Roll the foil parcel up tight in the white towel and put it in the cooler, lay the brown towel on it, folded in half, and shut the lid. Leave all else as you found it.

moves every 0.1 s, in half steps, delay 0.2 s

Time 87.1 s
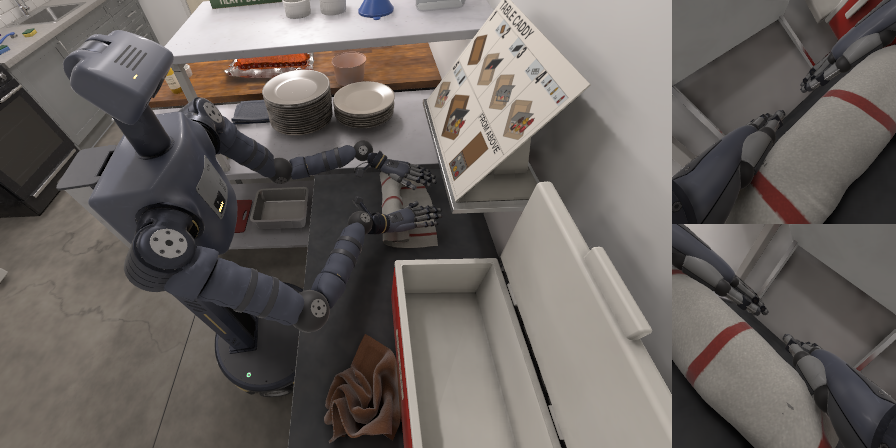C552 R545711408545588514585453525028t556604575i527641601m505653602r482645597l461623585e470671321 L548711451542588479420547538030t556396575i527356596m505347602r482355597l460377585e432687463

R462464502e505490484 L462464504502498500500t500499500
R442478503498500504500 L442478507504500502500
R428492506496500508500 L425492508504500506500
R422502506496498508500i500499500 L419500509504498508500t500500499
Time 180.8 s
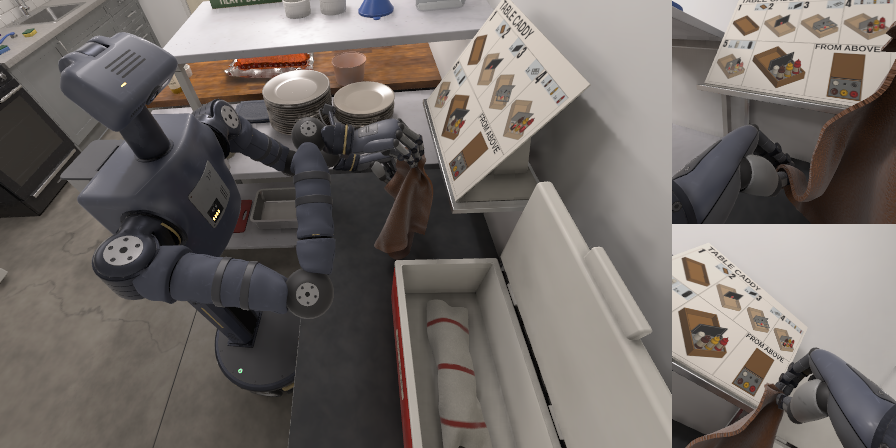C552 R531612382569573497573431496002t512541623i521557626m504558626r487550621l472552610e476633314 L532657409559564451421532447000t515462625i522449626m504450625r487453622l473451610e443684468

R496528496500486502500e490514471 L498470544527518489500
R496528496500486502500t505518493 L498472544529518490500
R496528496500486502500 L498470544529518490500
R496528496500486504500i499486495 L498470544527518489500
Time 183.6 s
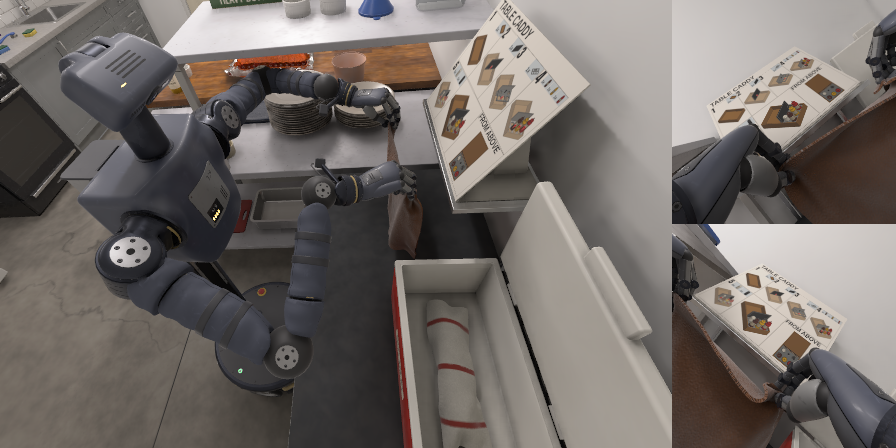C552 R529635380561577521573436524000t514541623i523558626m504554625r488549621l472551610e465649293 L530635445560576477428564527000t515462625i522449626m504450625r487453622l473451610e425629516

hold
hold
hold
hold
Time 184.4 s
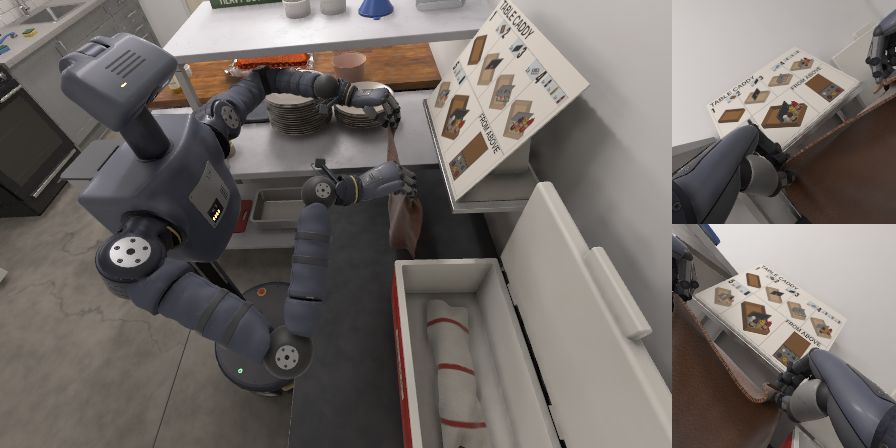C552 R529635380561577521573436524000t514541623i523558626m504554625r487549621l472551610e465649293 L530635445560576477428564527000t515462625i522449626m504450625r487453622l473451610e425629516

hold
hold
hold
hold
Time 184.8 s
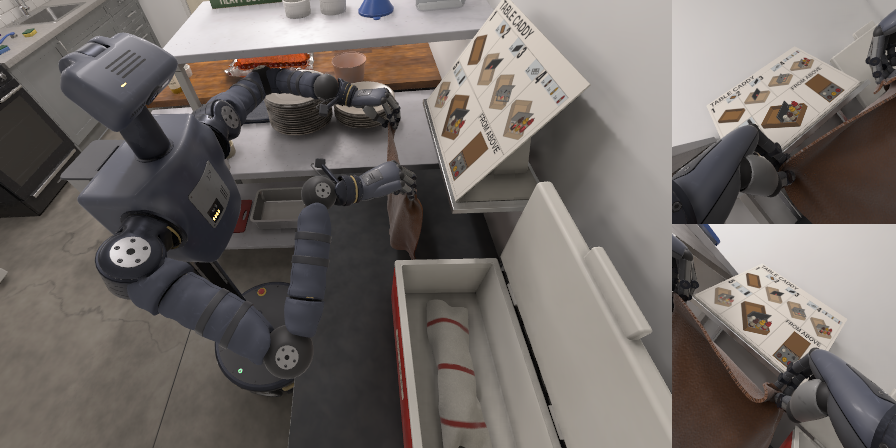C552 R529635380561577521573436524000t514541623i523558626m504554625r488549621l472551610e465649293 L530635445560576477428564527000t515462625i522449626m504450625r487453622l473451610e425629516

hold
hold
hold
hold
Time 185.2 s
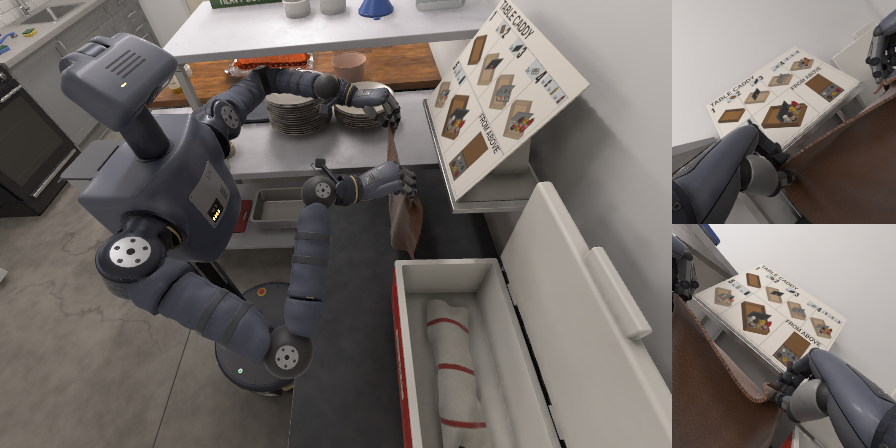C552 R529635380561577521573436524000t514541623i523558626m504554625r488549621l472551610e465649293 L530635445560576477428564527000t515462625i522449626m504450625r487453622l473451610e425629516

hold
hold
hold
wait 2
L500500498e504526494
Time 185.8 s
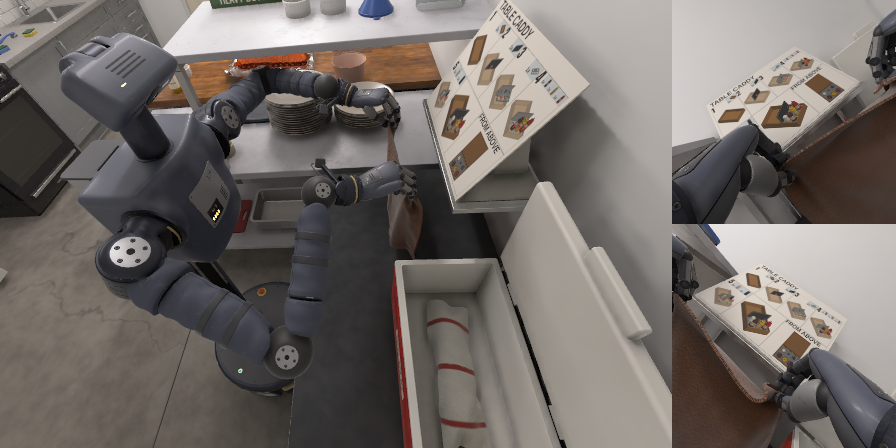C552 R529635380561577521573436524000t514541623i523558626m504554625r487549621l472551610e465649293 L530635445560576477428564527000t515462625i522449626m504450625r487453622l473451610e425629516

Le507554488
L500500500e509570480
Le511576475
Le516580467
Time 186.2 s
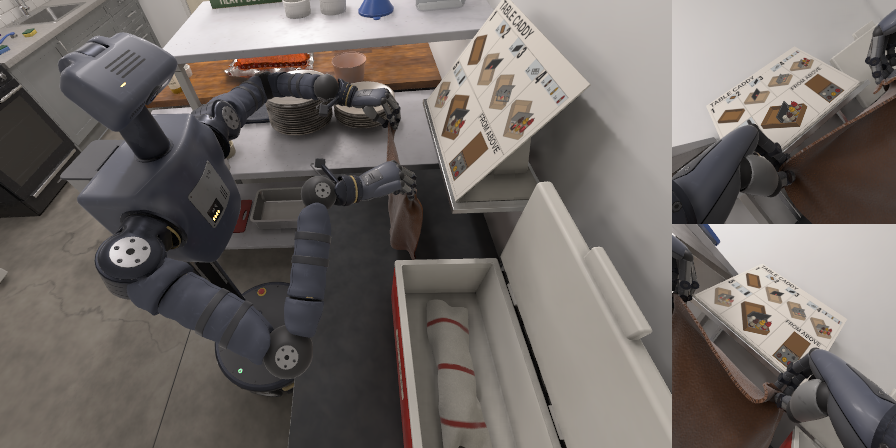C552 R529635380561577521573436524000t514541623i523558626m504554625r488549621l472551610e465649293 L530635445560576477428564527000t515462625i522449626m504450625r487453622l473451610e426634515

Le518582459
Le521582451
Le523578445
Le525574439
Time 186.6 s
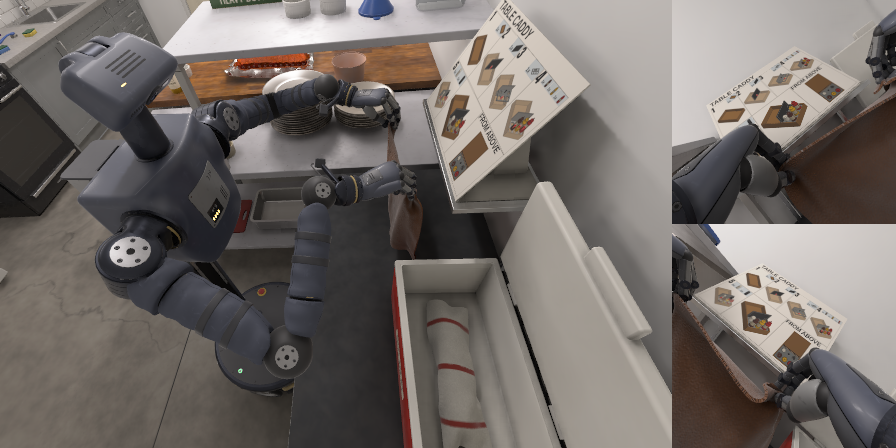C552 R529635380561577521573436524000t514541623i523558626m504554625r488549621l472551610e465649293 L530635445560577477428564527000t515462625i522449626m504450625r487453622l473451610e429652508

Le528570431
Le530566426
Le532558422
Le533550416
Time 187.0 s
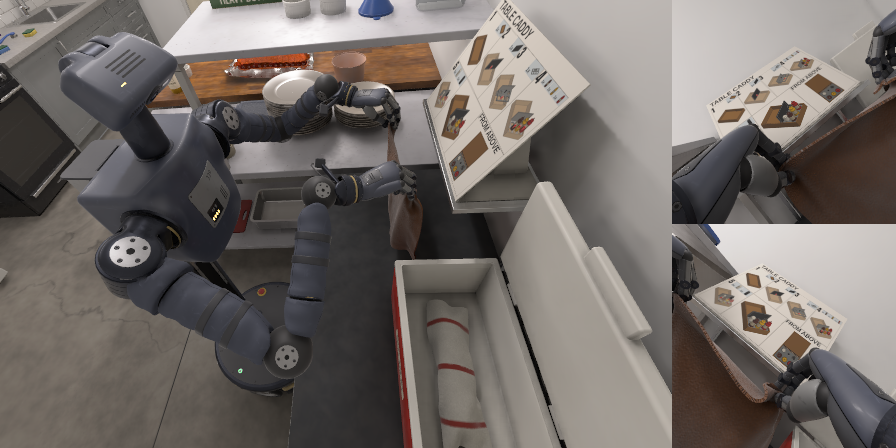C552 R529635380561577521573436524000t514541623i523558626m504554625r488549621l472551610e465649293 L530635445560576477428564527000t515462625i522449626m504450625r487453622l473451610e435668494

Le533540416
Le523524445
hold
hold
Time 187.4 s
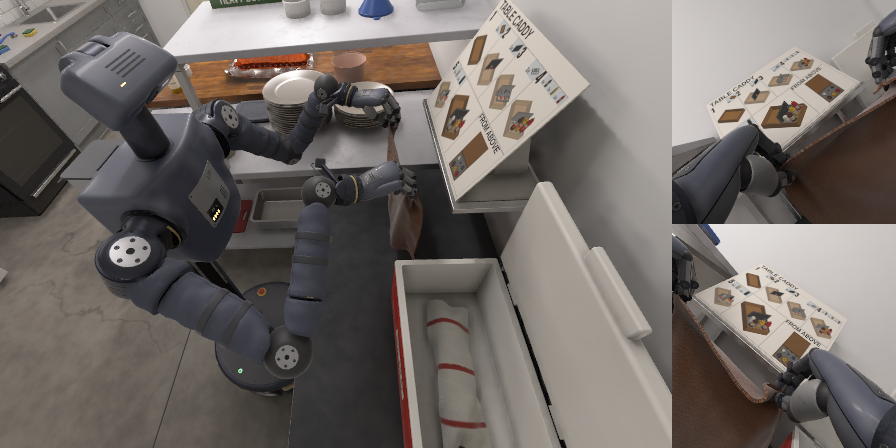C552 R529635380561577521573436524000t514541623i523558626m504554625r487549621l472551610e465649293 L530635445560576477429565527000t515462625i522449626m504450625r487453622l473451610e442680477

hold
hold
hold
hold
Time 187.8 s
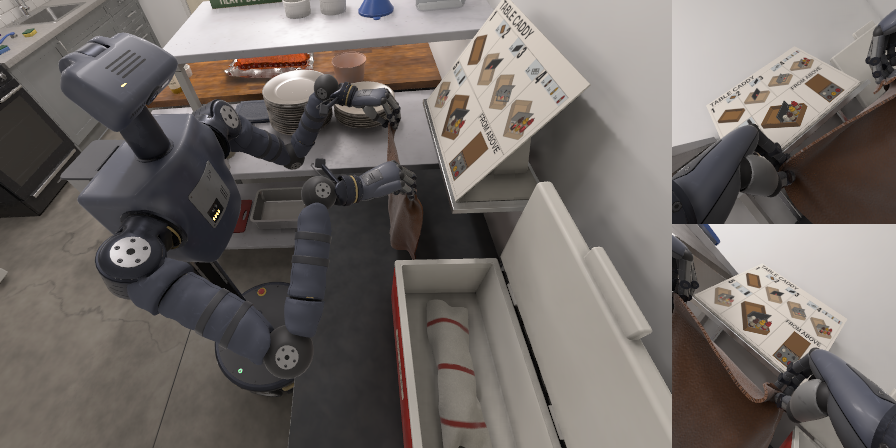C552 R529635380561577521573436524000t514541623i523558626m504554625r488549621l472551610e465649293 L530635445560576477428564527000t515462625i522449626m504450625r487453622l473451610e443681474

hold
hold
hold
R514502501500500498500e502494498 L514502501500500498500
R530504502500498494500 L532504502498500496500
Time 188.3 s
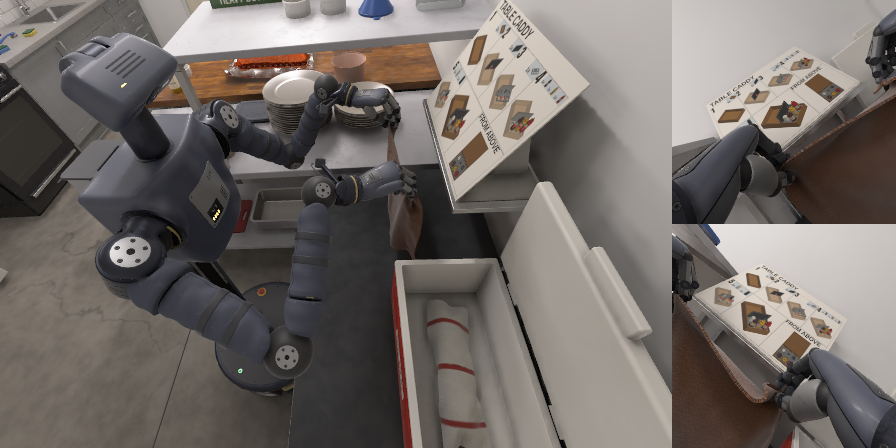C552 R529635380561577521573436524000t514541623i523558626m504554625r487549621l472551610e465649293 L530635445560576477428564527000t515462625i522449626m504450625r487453622l473451610e443681474

R546514503500498492500 L548514503496500492500
R552526503502500492500 L552524505496500492500
R530534502 L530534504
R498540502500500500500 L498540502502500502500
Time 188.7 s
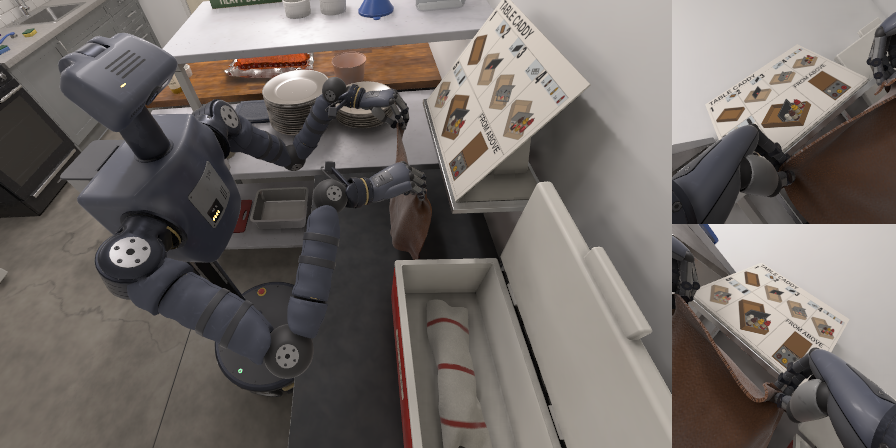C552 R536637381564574522570433525000t514541623i523558626m504554625r488549621l472551610e465649293 L537637445563574476431568526000t515462625i522449626m504450625r487453622l473451610e444681473

R466542502498500506500 L464542502504500506500
R444542503495500510500e485516489 L444542503504500508500e448522503
R436546502495500512500 L436546502503500512500e442522503
R438552503495500514500 L438552501505500514500e438520504
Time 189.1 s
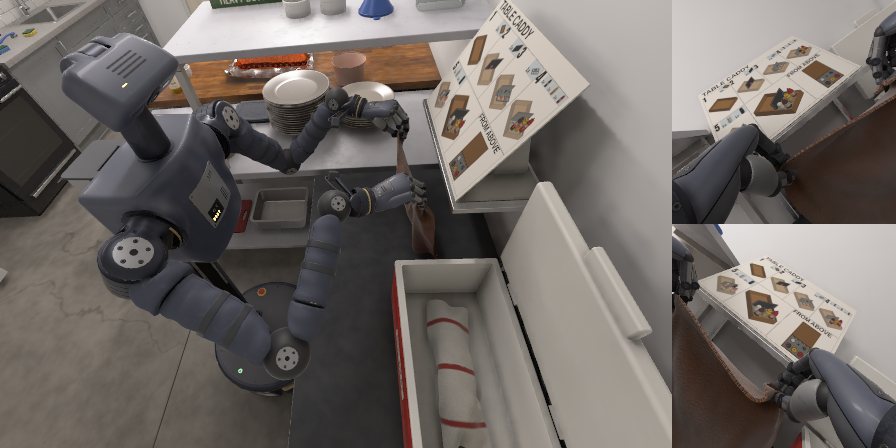C552 R534646381562575522571434525000t514541623i523558626m504554625r488549621l472551610e462654293 L535646446562575477430566527000t515462625i522449626m504450625r487453622l473451610e439684472

R440556501495500514500 L440556501505500512500e434518506
R438558503495500514500 L438556503505502512500e432518504
R438556503495500514500 L436556502505502514500e432514502
R438556503495500514500 L438556503507502514500e430508502
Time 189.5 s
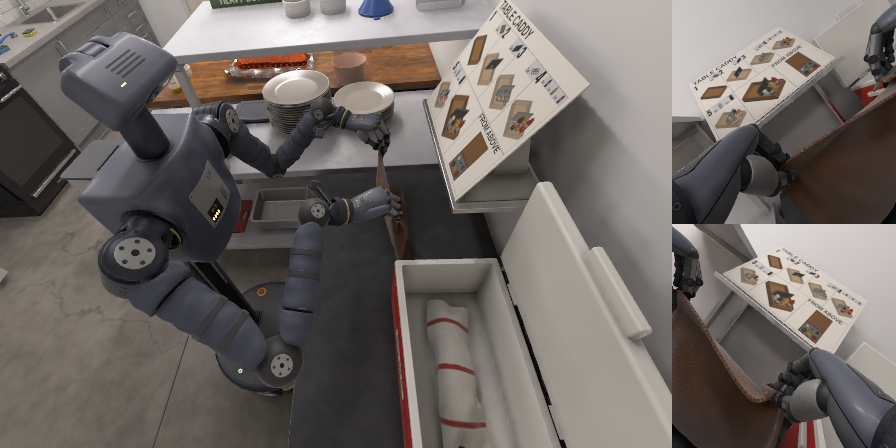C552 R520658381555582519577442527000t514541623i523558626m504554625r488549621l472551610e458659291 L521658446554581479424558529000t515462625i522449626m504450625r487453622l473451610e425689472

R440558503495500516500 L440558503507504514500
R440558503495500518500 L442558503507506516500
R442558503493500520500 L442558503509510519500
R442560503493500520500 L442558503511512519500
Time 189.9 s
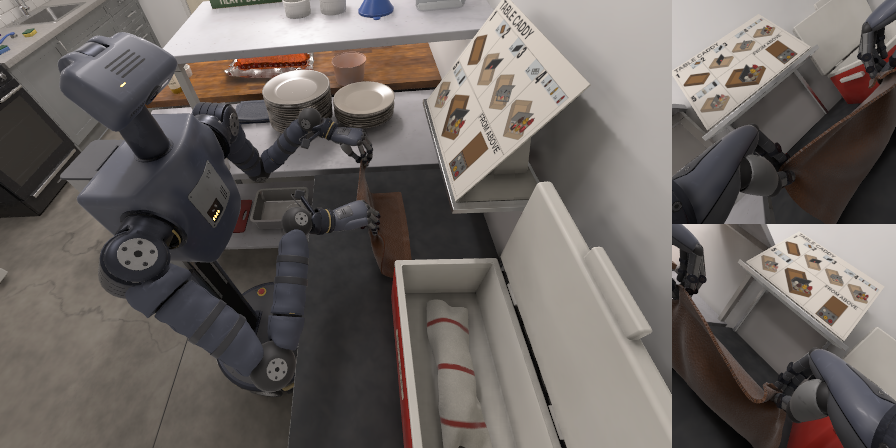C552 R506671382545588516583452529000t514541623i522557626m504554625r488549621l472551610e453665290 L507671446545588482419548533000t515462625i522449626m504450625r487453622l473451610e409691472

R442560503493500520500e484520505 L442560501509514519500
R444558503493500520500e486518505 L444558501509514519500
R452550501495500518500e486518505 L450550501509512517500
R460542502495500516500e486516505 L460542502507510514500t502476490
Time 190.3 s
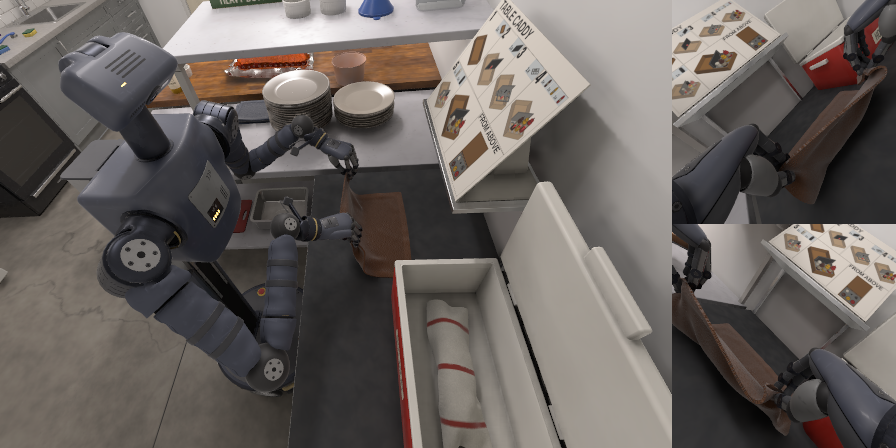C552 R493684382533594511589466531000t514540624i522557626m504554625r488549621l472551610e449671291 L494684446531594485417534543000t515462625i522449626m504450625r487453622l473451610e395689474

R474528501495500510500t503514495i498489496m501497498r500502501l500502500 L474528503505506510500t502482493i498509496m500503498r500498500l499498500
R488514501498500506500t502503499i498496498m500502500r500507501l498507500 L488514501t501492497i499502498m500498499r500494500l498493501
R496506500t501493500i499504499m500507500r500511500l500509500 L496504500t500505499i500490500m500489500r500489500l499489500
Rt502492501i499504499m500508500r500508500l500511500 Lt500507500i500487501m500489500
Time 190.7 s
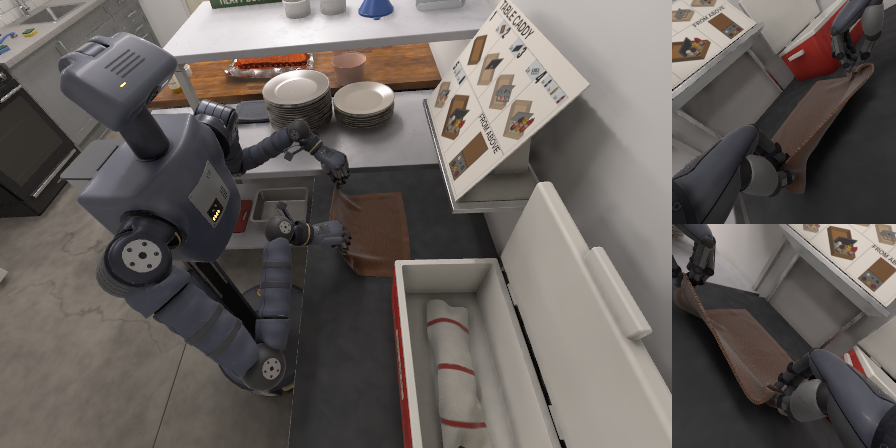C552 R485692382524597508591475532000t514540624i522557626m504554625r488550622l472552610e446674292 L486692447521597488417524550000t515462625i521449626m504449625r487452622l472450610e387687476

Rt502492500i499504499m500507500r500507500l501506500 Lt500509500i500490499m500490500r500493499l501494499
Rt501495501m500503501l501504500 Lt500505500i500496499m500497500r500494500l501495499
Rt500499500i500501500 Lt500501500i500501499r500496500
Rt500497500i500503500m500503500r500504500l500505500 Lt500503500i500499500m500498500r500494500l500494500
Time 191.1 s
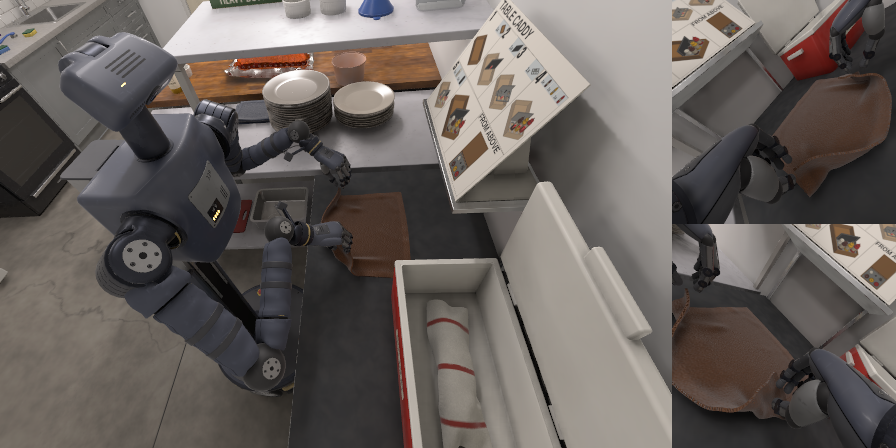C552 R485692382523597507592476532015t515532624i521562625m504562625r487560622l472562610e446674292 L486692447521597488417524550016t515468624i521437626m504438625r487441621l472439609e387686476

Rt500498500 Lt500502500r500496500
R502498500t500496500i500504500m500504499r500505500l500505500 L502500498500500502500t500504500i500496500m500496500r500495500l500495500
R506496500500500502500t500495500i500505500m500505500r500505500l500505500 L506498496500498502500t500505500i500495500m500495500r500495500l500495500
R512494501500502504500 L512494493502494504500
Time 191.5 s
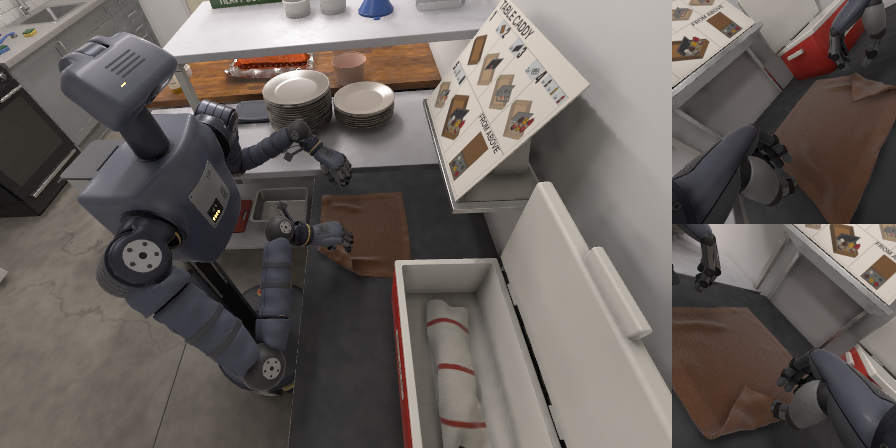C552 R485692382523597507592476532020t515529624i521565625m504565625r487565622l473567610e446674292 L486692447521597488417524550020t515471624i521436625m504436625r487435621l472433609e387686476

R520492499498504506500t500493500i500507500m500507500r500507500l500507500 L519492489504490506500t500507500i500493500m500493500r500493500l500493500
R526490499498504508500t500496500i500504500m500504500r500504500l500504500 L525490485504488508500t500504500i500497500m500496500r500497500l500496500
R526490501497504510500t500491500i500509500m500509500r500509500l500509500 L527490483504488508500t500509500i500491500m500491500r500491500l501491500e556512493
R526490499497506510500t500496500i500503500m500503500r500503500l500503500 L527488483506488508500t500504500i500497500m500497500r500497500l500497500e559512491
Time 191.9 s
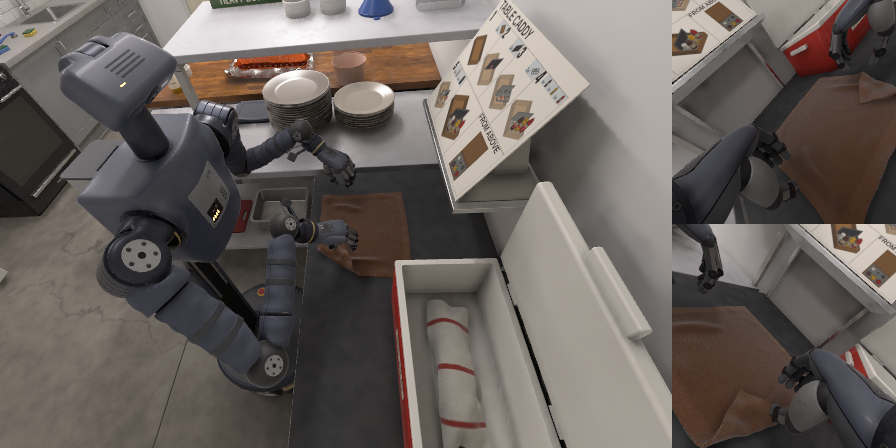C552 R488691382520598506593480531033t515523624i521571625m504571625r487571622l473573610e447673294 L489691445518598490413520546032t515477624i521429625m504429625r487429622l472427609e392688476

R528488500498506508500t500490500i500510500m500510500r500510500l500508500 L525488481506488508500t500511500i500489500m500490500r500489500l500490500
R528490500498504508500t500497500i500503500m500503500r500503500l500503499 L525488481504488508500t500503500i500497500m500497500r500497500l500497500
R526490499498504508500t500490500i500510500m500510500r500511500l500510499 L525490483504488508500t501510500i500490500m500490500r500490500l500490500
R524490501498504508500t500497500i500502500m500502500r500503500l500503500 L525490485504490508500t501502500i500498500m500498500r500498500l500498500
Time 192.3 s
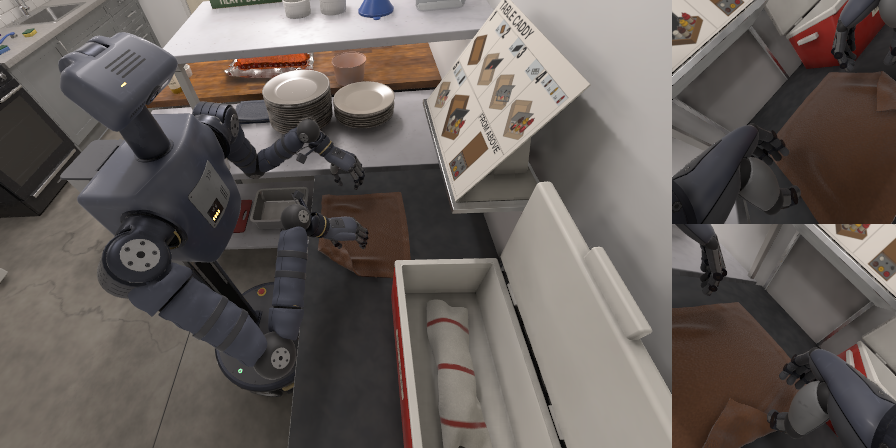C552 R494689382513599503595487527049t515515624i521579625m504579625r487579622l473581610e452671297 L494688441512599495408513538049t514485624i521421625m504421625r487421622l472419609e405690475

R518492501500504506500t500491500i500508500m500508500r500508500l500506500 L519492489504492506500t500509500i500491500m500491500r500491500l501495500
R512494501500502504500 L510496493502494502500t500506500l501497499
Rm500505500 L504498496r500495500l501497499
Rl500503499 L500498498500500500500l500497499
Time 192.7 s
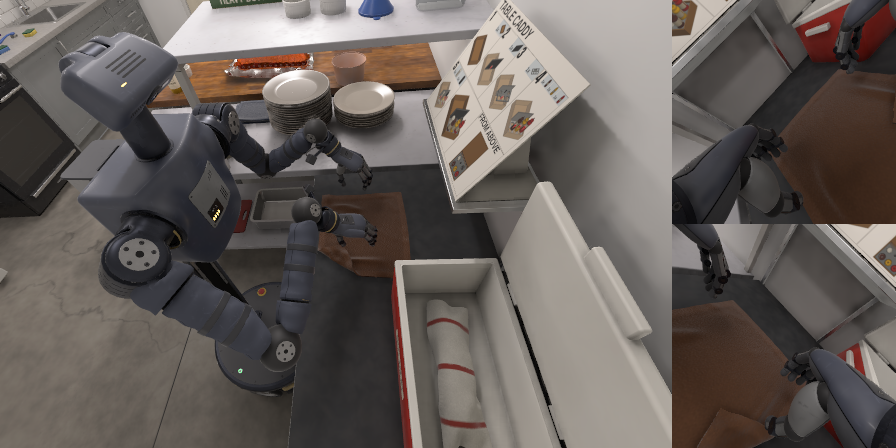C552 R498687382507600502597492525063t515508624i521586625m504586625r487587622l473588609e455669300 L499687439507600498405507531063t515492624i521414625m504414625r487413622l472412610e416690474

Ll499496499
hold
hold
hold
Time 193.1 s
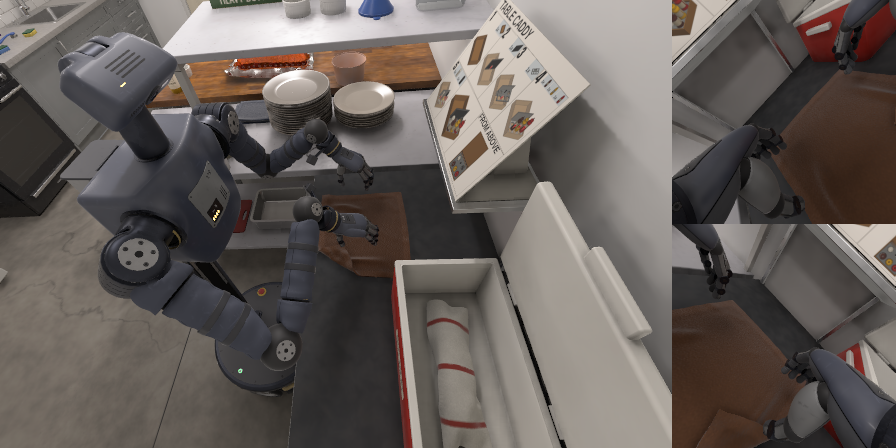C552 R499687382507600502597493525069t515504624i521589625m504589625r487589622l473591608e455669301 L499687439507600498405507531070t515495624i521411625m504410625r487410622l473409609e417690474

R500502502500496500500t500501500i500499500m500499500r500499500l500499501 L502500502
R498504508500492502500t500504500i500496500m500496500r500497500l500496501 L504498504
R497508514498488502500t500506500m500499500 L506498506500498500500
R497510520498482502500t500503500i500496500m500497500 L508498508
R497512522500478502500t500504500i500496500m500495500r500496500l499500499e506492496 L509498511500496500500
